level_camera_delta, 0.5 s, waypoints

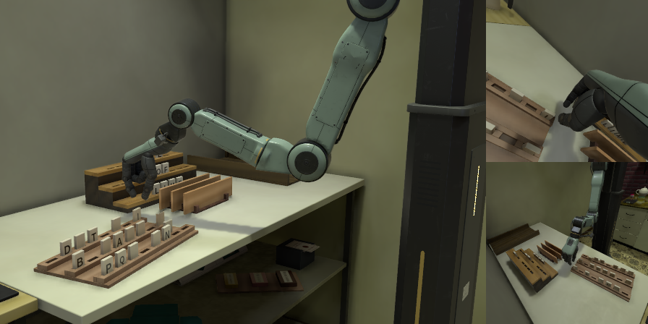R -279 385 1434, -5 100 3, -91 -5 41, 7, tips 19 38 149, 21 75 150, 8 52 90, -13 48 80. Base. Camera 477, 0 20 98, 100 -1 0

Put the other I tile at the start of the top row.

R498525479500498500499t500501500i500499500m500500500r500500500 B500500500
